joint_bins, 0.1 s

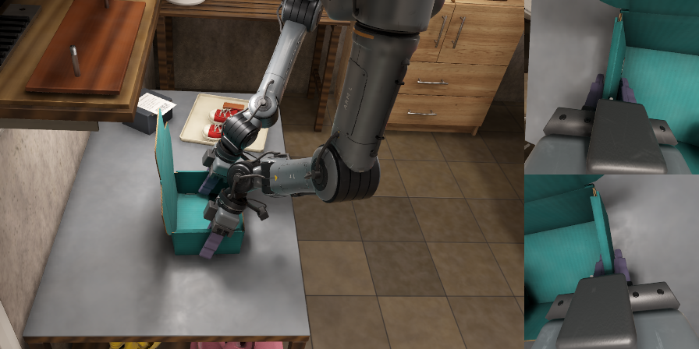R joints -4 20 -63 76 25 -43 46, 284 -106 26, 42 0 -91, 0 -100 0, 13. L joints 3 13 -77 66 43 -56 38, 286 110 27, 43 25 -87, 1 -96 -28, 30. Torso joints 678. Base. Camera 314 908 964, -13 -74 -66, -99 11 8

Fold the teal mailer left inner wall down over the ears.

128 128 128 128 128 128 128 23 127 132 124 133 132 135 129 58 128 128 128 128
